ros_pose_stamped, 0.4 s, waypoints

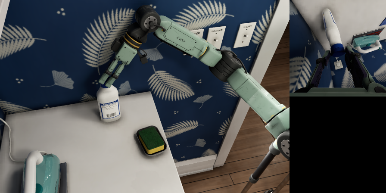R 817 -335 222, 63 14 -76, 10 96 26, 43. Camera 835 350 848, -15 -66 -73, -98 22 0
pose: {position: {x: 0.8166, y: -0.3349, z: 0.2215}, orientation: {x: 0.089, y: 0.935, z: 0.107, w: 0.327}}
gripper: {position: 0.0430}

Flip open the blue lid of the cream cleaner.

pose: {position: {x: 0.8159, y: -0.3321, z: 0.2232}, orientation: {x: 0.063, y: 0.938, z: 0.035, w: 0.339}}
gripper: {position: 0.0330}
